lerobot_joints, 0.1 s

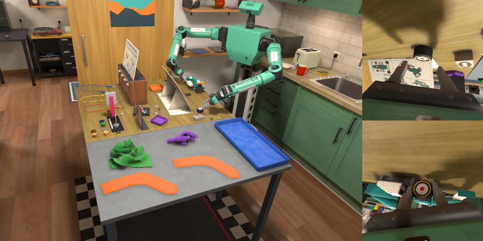R joints 89 55 -123 88 -48 71 31, 495 -330 47, -45 46 -77, -38 -88 -30, 45. L joints 74 35 -99 72 116 -24 -44, 772 128 63, 42 -63 -65, 84 54 2, 71. Torso joints 712. Base. Camera 2180 1169 954, -64 -57 -51, -69 72 6
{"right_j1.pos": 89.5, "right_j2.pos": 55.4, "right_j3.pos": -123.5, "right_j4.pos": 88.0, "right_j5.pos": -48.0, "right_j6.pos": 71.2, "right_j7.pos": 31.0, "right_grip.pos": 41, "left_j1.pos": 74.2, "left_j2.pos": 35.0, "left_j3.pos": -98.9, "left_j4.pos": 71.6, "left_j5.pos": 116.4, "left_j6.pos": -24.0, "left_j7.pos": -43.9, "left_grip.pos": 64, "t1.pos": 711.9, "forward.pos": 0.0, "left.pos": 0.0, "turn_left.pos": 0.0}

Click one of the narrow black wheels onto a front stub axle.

{"right_j1.pos": 89.3, "right_j2.pos": 55.5, "right_j3.pos": -123.4, "right_j4.pos": 88.3, "right_j5.pos": -47.9, "right_j6.pos": 71.4, "right_j7.pos": 30.9, "right_grip.pos": 32, "left_j1.pos": 74.3, "left_j2.pos": 35.1, "left_j3.pos": -99.0, "left_j4.pos": 71.9, "left_j5.pos": 116.3, "left_j6.pos": -23.8, "left_j7.pos": -43.7, "left_grip.pos": 64, "t1.pos": 711.9, "forward.pos": -0.1, "left.pos": 0.1, "turn_left.pos": 0.0}
